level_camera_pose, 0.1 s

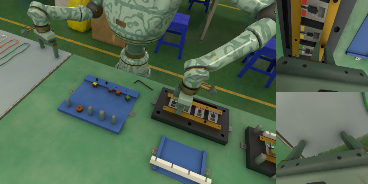R -411 630 851, 0 100 0, -80 0 60, 110. L 232 586 470, 0 100 0, -33 0 -94, 15. Base. Camera 644, 8 73 68, 99 -11 0
R397658463500600500420500560110 L558647367500600500467500406015 B500500500

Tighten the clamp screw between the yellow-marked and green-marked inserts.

L558647367500600500466500406015
